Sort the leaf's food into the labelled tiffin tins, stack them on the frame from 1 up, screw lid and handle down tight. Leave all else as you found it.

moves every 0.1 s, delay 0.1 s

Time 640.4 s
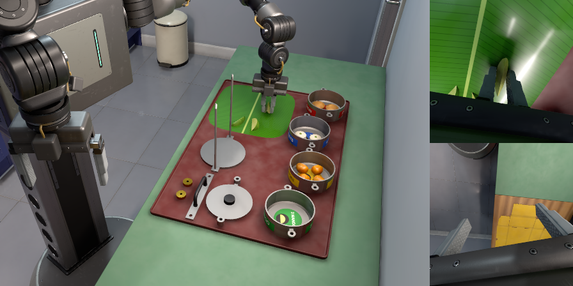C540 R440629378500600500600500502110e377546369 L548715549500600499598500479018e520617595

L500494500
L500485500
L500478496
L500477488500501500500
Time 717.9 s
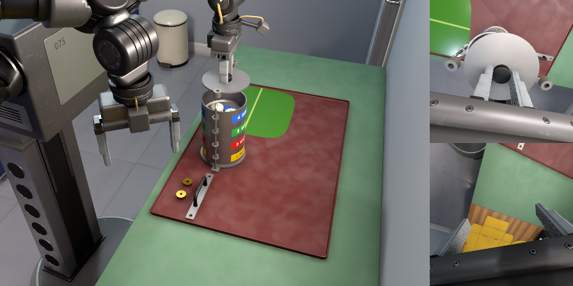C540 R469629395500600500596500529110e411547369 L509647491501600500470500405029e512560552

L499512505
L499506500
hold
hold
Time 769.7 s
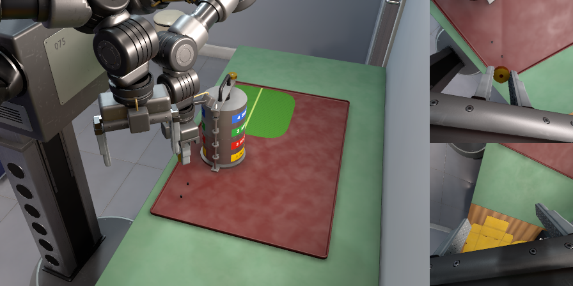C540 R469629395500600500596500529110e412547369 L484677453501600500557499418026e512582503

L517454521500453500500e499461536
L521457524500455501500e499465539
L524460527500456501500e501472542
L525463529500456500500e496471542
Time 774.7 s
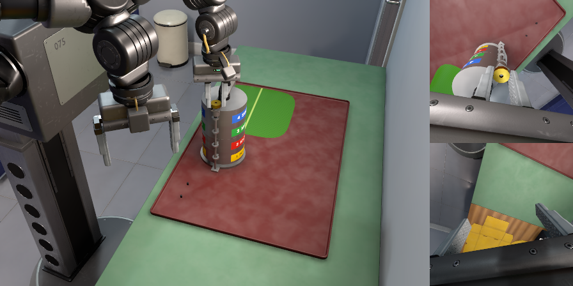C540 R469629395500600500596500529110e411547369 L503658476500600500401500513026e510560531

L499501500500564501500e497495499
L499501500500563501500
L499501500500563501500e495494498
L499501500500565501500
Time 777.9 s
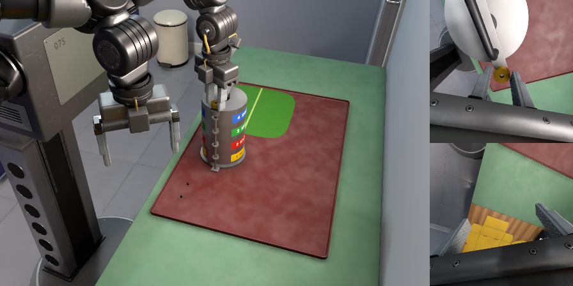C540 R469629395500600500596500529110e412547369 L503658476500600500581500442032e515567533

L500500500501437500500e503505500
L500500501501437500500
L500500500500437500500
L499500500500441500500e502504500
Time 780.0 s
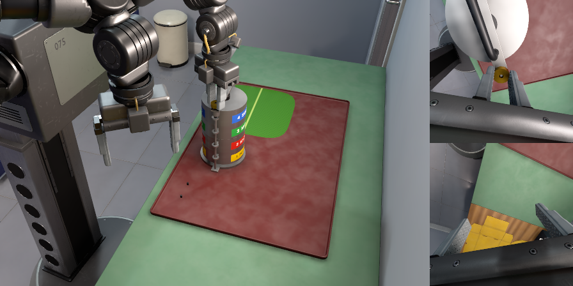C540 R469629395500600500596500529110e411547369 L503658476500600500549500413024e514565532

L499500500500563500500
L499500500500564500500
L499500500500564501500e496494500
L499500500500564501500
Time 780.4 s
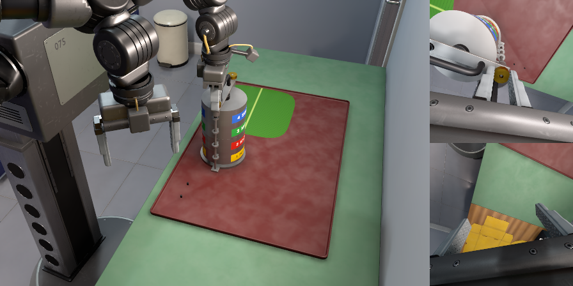C540 R469629395500600500596500529110e411547369 L503658476500600500462500407024e513563532

L499500501500564501500
L499500501499563500500e496494500
L499500501500564501500
L499500501500563501500
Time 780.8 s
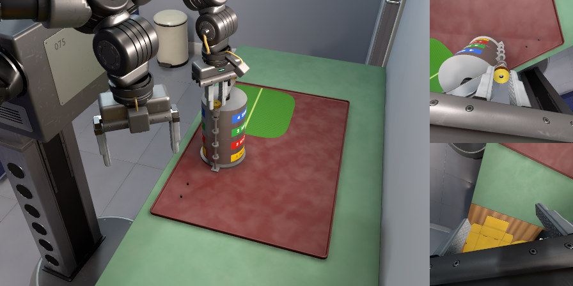C540 R469629395500600500596500529110e411547369 L503658476500600500404500472024e511561531

L499500501500563501500e496495499
L499500501500564501500
L499500501500563501500
L499500501500564501500e496495499
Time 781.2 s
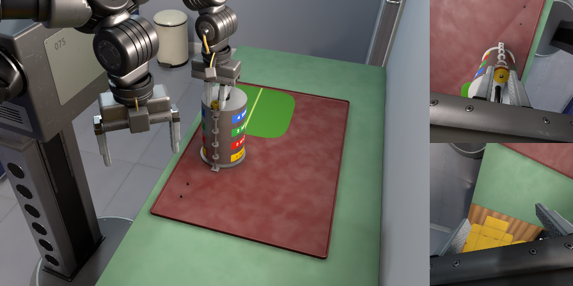C540 R469629395500600500596500529110e411547369 L503658476500600500418500557024e509559531

L500500501500564501500
L500500501500564501500
L500500501500564501500e495494498
L500500500500560501510
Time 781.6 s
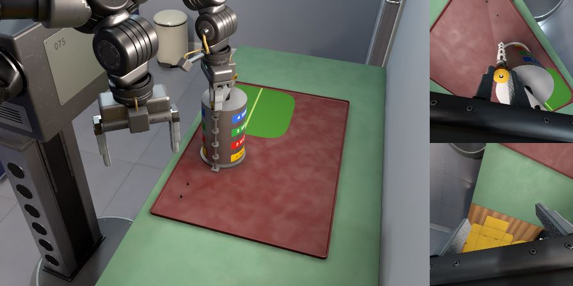C540 R469629395500600500596500529110e411547369 L503658476500600500493500600024e508556531

L500500500500539500507
L500500500500516500500
hold
L500500500500496500500
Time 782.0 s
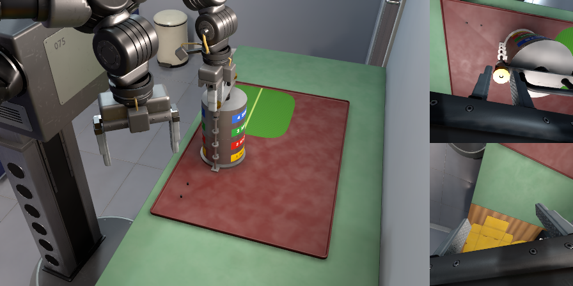C540 R469629395500600500596500529110e411547369 L503658476500600500539500592031e507555530

L500500500500475500500
L500500501500452500500
L500500501500439500500e503504502
L500500500500436500500
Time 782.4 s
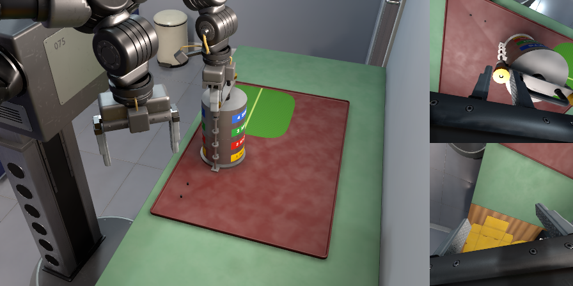C540 R469629395500600500596500529110e411547369 L503658476500600500495500600031e508557531

L500500500501437500500
L499500500500437500500
L499500500500437500500e503504501
L500500500500436500500
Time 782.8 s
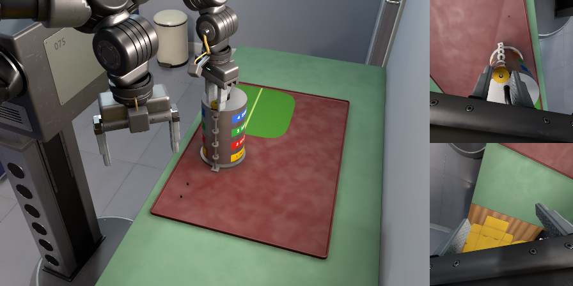C540 R469629395500600500596500529110e411547369 L503658476500600500419500559031e510559532

L500499500500436500500
L500499500500437499500
L500500500501436500500e503504500
L500500500501437500500
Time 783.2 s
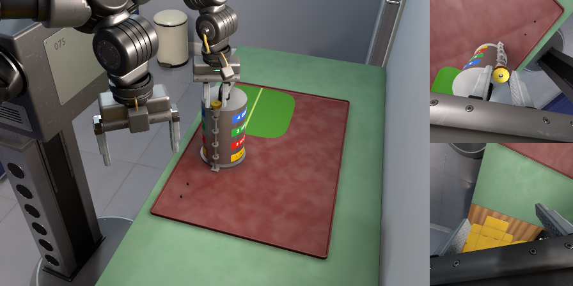C540 R469629395500600500596500529110e411547369 L503658476500600500404500473031e512562532

L500500500500437500500
L500500500500437499500e504505501
L500500500500436500500
L500500500501436500500
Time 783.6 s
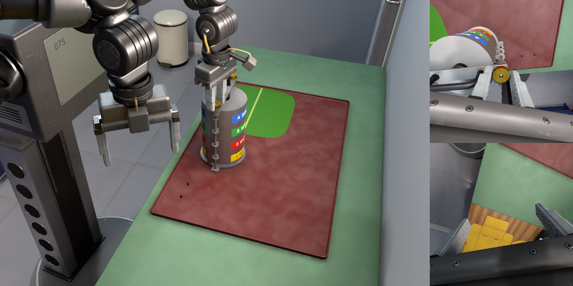C540 R469629395500600500596500529110e411546369 L503658476500600500460500408031e513564532

L500500500501436500500e503504500
L500500500501436500500
L499500500500437500500
L499500500500436499500e503505501
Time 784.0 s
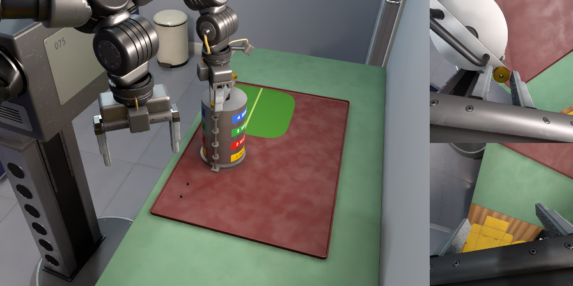C540 R469629395500600500596500529110e412546369 L503658476499600500548501412031e515566533

L500500501500437499500
L500500500500436500500e502504500
L500500500500436500500
L500500500501437500500
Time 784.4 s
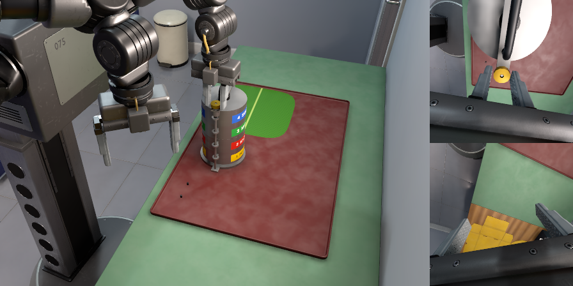C540 R469629395500600500596500529110e411547369 L503658476500600500598500482031e516568533

L500500500500437500500e503505500
L500500500500441500500
L500500501500461500500
L500500500500484500469
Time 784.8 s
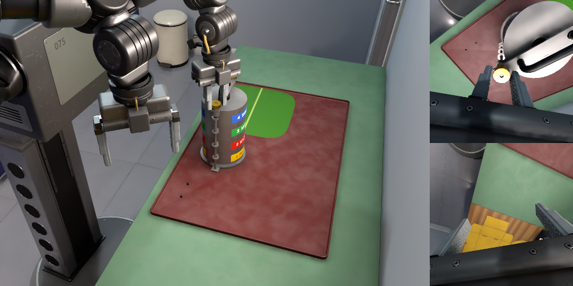C540 R469629395500600500596500529110e412547369 L503658476500600500579500561031e517570533

L500500500
hold
hold
hold
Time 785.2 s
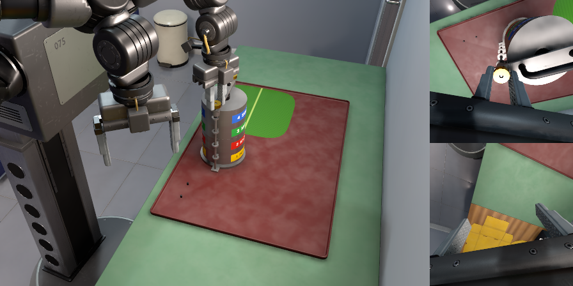C540 R469629395500600500596500529110e412547369 L503658476500600500575500566026e517570533

hold
L499500500500525500500e498496500
L499500500500550500500
L499500500500562501500
L499500500500563501500e496494500
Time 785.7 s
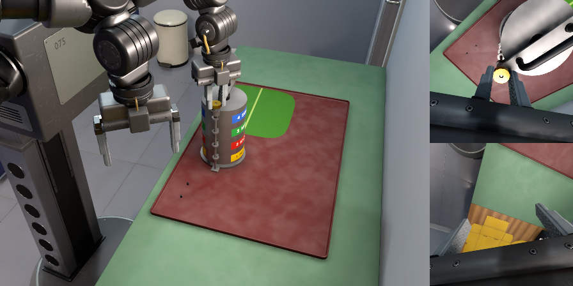C540 R469629395500600500596500529110e412547369 L503658476500600500598500517026e517569533

L499500500500564501500
L499500500500563500500
L499500500500563501500e497495500
L499500500500564501500
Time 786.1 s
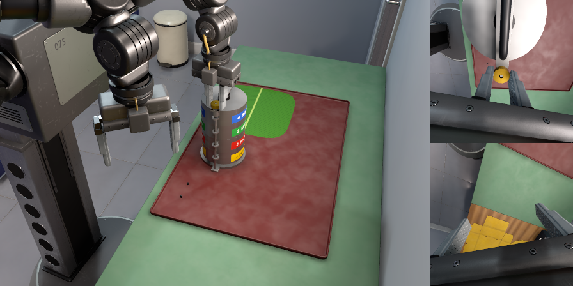C540 R469629395500600500596500529110e411547369 L503658476500600500575500434026e515566532

L499500500500564501500
L499500500500564500500e497494500
L499500500500564501500
L499500500500563501500e496493500
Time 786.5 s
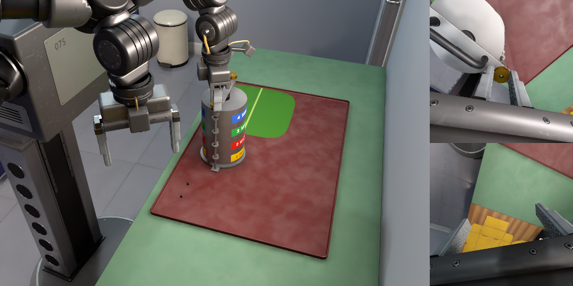C540 R469629395500600500596500529110e411547369 L503658476500600500494500400026e514564532

L499500500500563501500
L499500500499563500500
L499500500499564500500e497495500
L499500500500563501500
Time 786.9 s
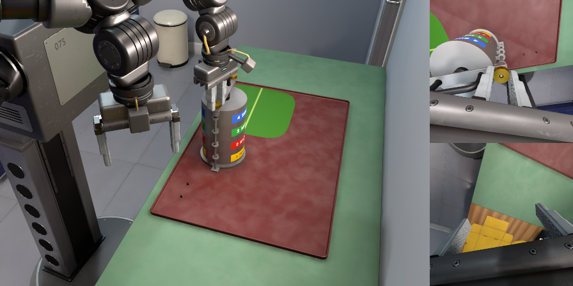C540 R469629395500600500596500529110e411547369 L503658476500600500418500442026e512562532

L499500500500563501500
L499500500500564501500e496494500
L499500500499563501500
L499500501499564501500
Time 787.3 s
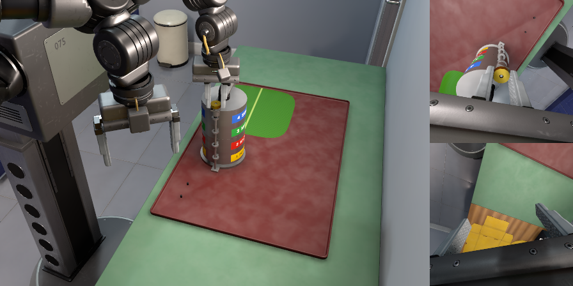C540 R469629395500600500596500529110e411547369 L503658476500600500404500527026e510560531

L499500501500563501500e496495499
L500500500500564500500
L499500500500564500500
L500500500500564501500e495494498
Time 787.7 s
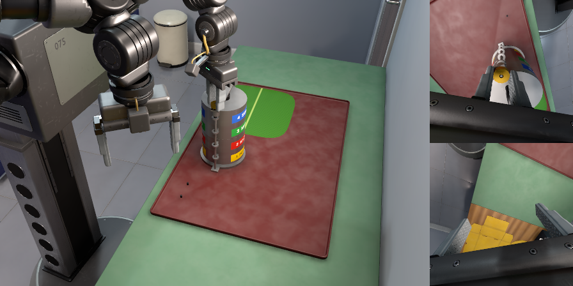C540 R469629395500600500596500529110e411547369 L503658476500600500461500592026e509558531

L500500500500564501500
L500500500500560500510
L500500500500538500506
L500500500500516500500
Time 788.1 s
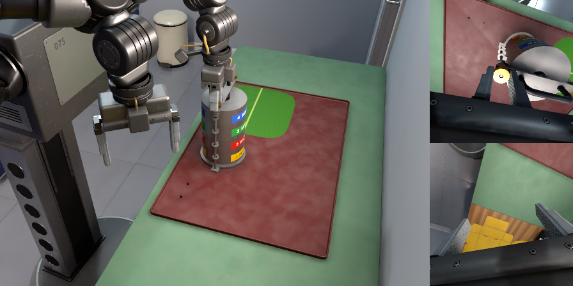C540 R469629395500600500596500529110e411547369 L503658476500600500536500593026e507556530

hold
L499500501500496500500
L499500501500475500500
L500500500500452500500e502502501
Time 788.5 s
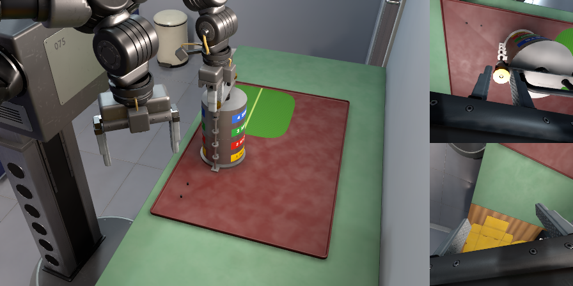C540 R469629395500600500596500529110e411547369 L503658476500600500526500596032e508557530

L501500500500440500500
L500500500500437500500
L500500500500436500500
L500500500501437500500e503504500
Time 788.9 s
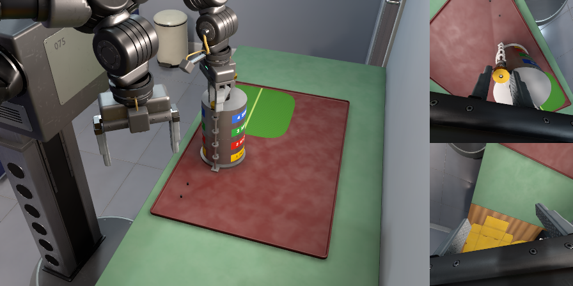C540 R469629395500600500596500529110e411547369 L503658476499600500443500582032e510559531

L500500500501437499500
L499500500500437499500
L499500500500436500500
L500500500500437500500e503504502
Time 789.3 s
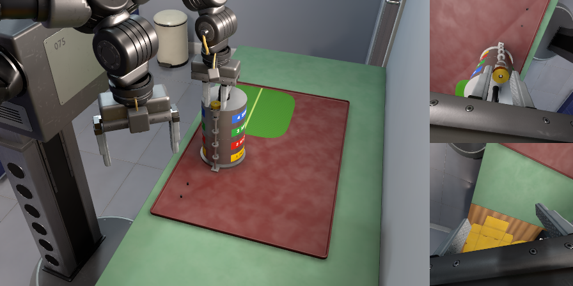C540 R469629395500600500596500529110e411547369 L503658476500600500400500507032e511561532

L501500500500436500500
L500499500500436499500
L500499500500437500500e504505501
L500500500501437500500
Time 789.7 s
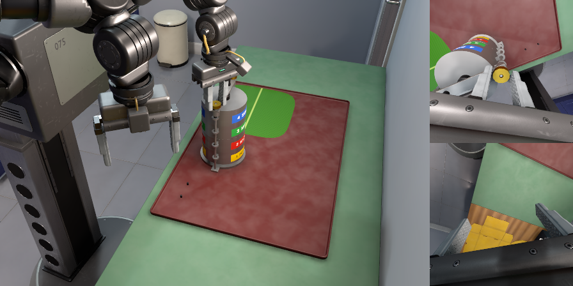C540 R469629395500600500596500529110e411547369 L503658476500600500433500426032e513563532

L500501500501437500500
L500501500500437500500e503505500
L500500500500438500500
L499499501500436500500
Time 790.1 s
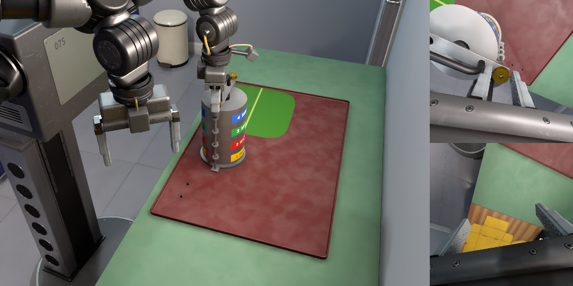C540 R469629395500600500596500529110e412546369 L503658476500600500514500401032e514565532

L499500501501436500500e503505501
L500500500500436500500
L500500500501437500500
L500500500501436500500e503504500
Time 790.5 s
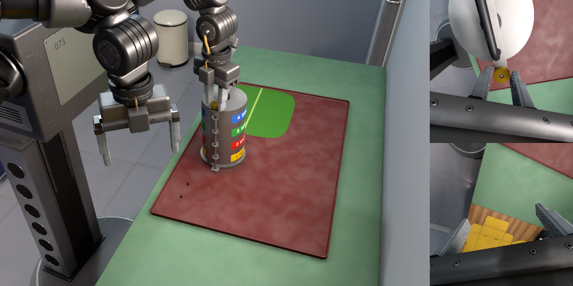C540 R469629395500600500596500529110e411547369 L503658476500600500587500450032e516568533

L500500500500437500500
L500500500500437499500
L499500500500436500500e502505500
L500500500500440500500
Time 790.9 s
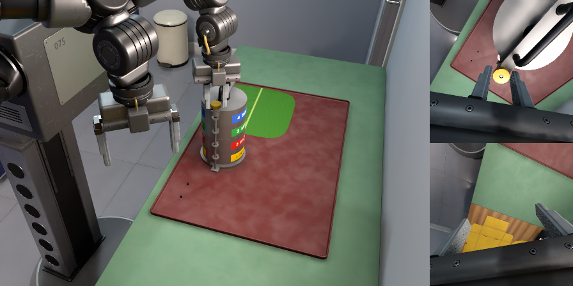C540 R469629395500600500596500529110e411547369 L503658476500600500593500536032e517569533

L500500500500461500500
L500500500500484500468
hold
hold
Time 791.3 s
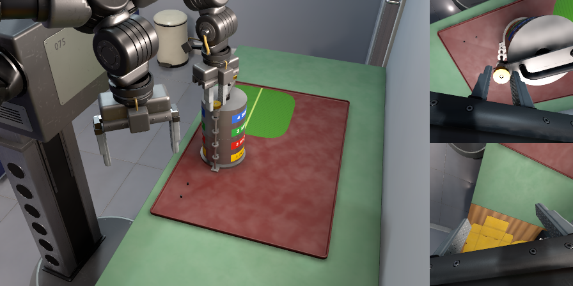C540 R469629395500600500596500529110e411547369 L503658476500600500575500566028e517570533

hold
hold
hold
L500500500500525500500
L500500500500550500500e497495499
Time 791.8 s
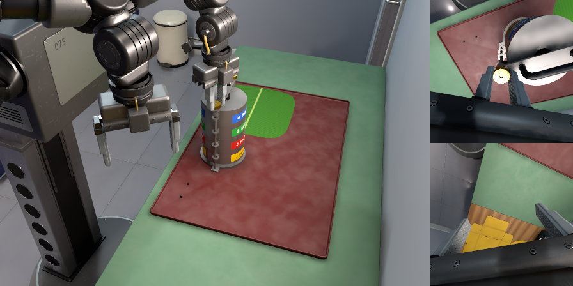C540 R469629395500600500596500529110e411547369 L503658476500600500582500557026e517570533

L500500500500562500500
L499500500500564500500
L499500500500564500500e497494499
L499500500500563500500
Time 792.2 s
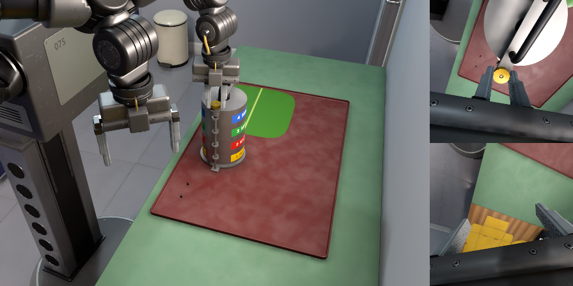C540 R469629395500600500596500529110e411547369 L503658476500600500596500471025e516568533

L499500500500563500500
L499500500500563500500e496494500
L499500500500563501500
L499500500500563501500
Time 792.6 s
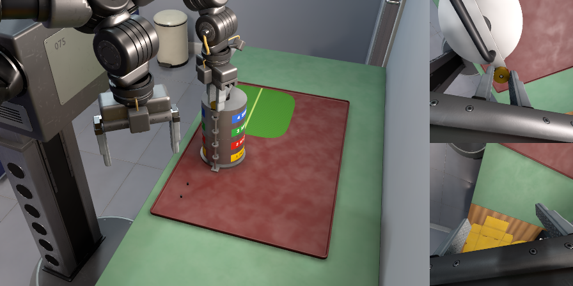C540 R469629395500600500596500529110e411547369 L503658476500600500538500408025e514566532

L499500500500564500500e496494499
L499500500500563500500
L499500500500563500500
L499500500500563501500e496494499
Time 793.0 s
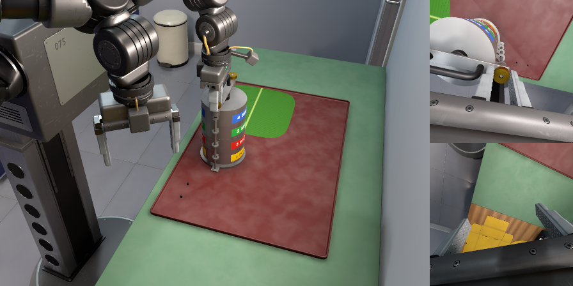C540 R469629395500600500596500529110e411547369 L503659476500600500452500412025e513564532

L499500501500564501500
L499500501500564500500
L499500500500564500500e496494500
L500500500500564501500
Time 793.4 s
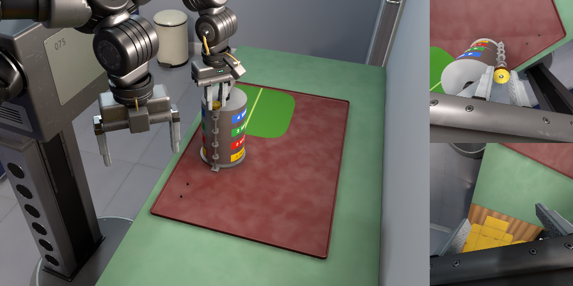C540 R469629395500600500596500529110e411547369 L503659476500600500401500483025e511561531

L499500501500563501500
L499500501500562501500e496494500
L500500500500564501500
L500500501500565501500
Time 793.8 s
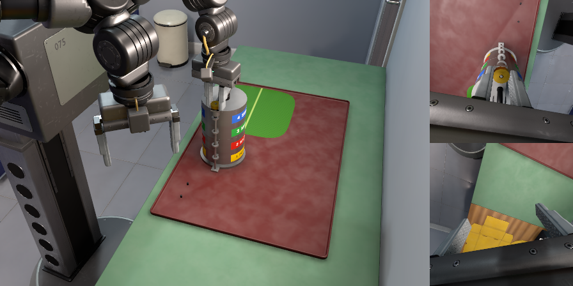C540 R469629395500600500596500529110e411547369 L503659476500600500426500567025e510559531

L500500501500563501500e496494498
L500500500500563500500
L500500500500563500500
L500500500500559500510
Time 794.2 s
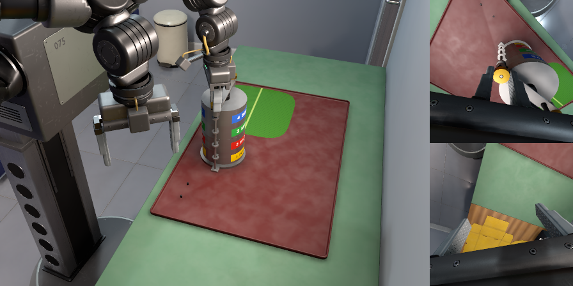C540 R469629395500600500596500529110e412546369 L503659476500600500505500600025e508557530

L500500500500539500506e496496499
L500500500500517500500
hold
L500500501500496500500
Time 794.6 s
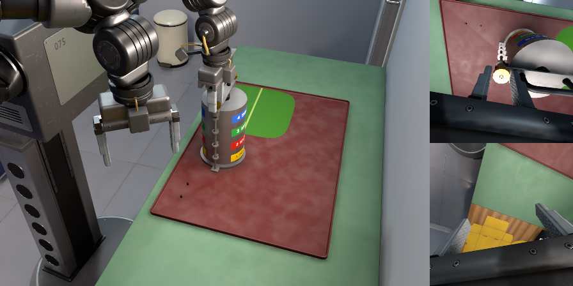C540 R469629395500600500596500529110e411547369 L503659476500600500540500592031e507556530

L500500501500474500500
L500500500500452500500
L500500500500440500500e504504502
L500499500500437500500
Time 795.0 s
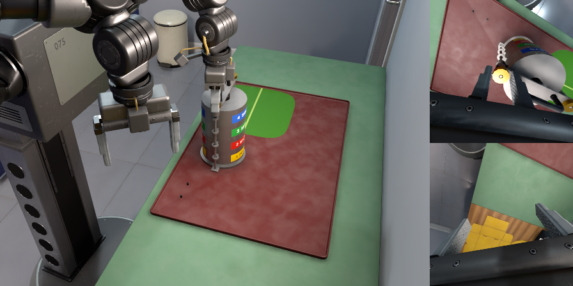C540 R469629395500600500596500529110e411547369 L503659476500600500485500599031e508558530

L500500500500436500500
L499500500500437500500e504505501
L500500500500437500500
L500499500500436499500
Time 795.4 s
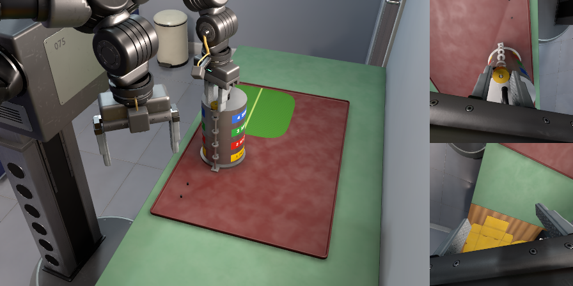C540 R469629395500600500596500529110e411546369 L503659476500600500413500550031e510560531

L500500500500436500500e503505501
L500500500500436500500
L500500500501436500500
L500500500501437500500
